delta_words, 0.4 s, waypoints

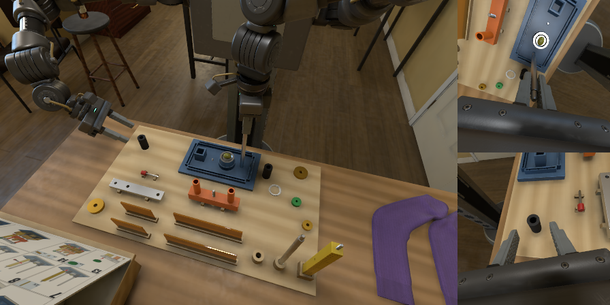R -309 557 501, 74 67 -1, -1 -1 -100, 53. L 56 433 413, 0 100 0, 5 0 100, 11. Base. Camera 1442, 2 80 61, 100 -2 0

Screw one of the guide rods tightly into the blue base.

R right 0 tipaway 0 L down 1 cw 58 tipright 1 close 11 B500500500
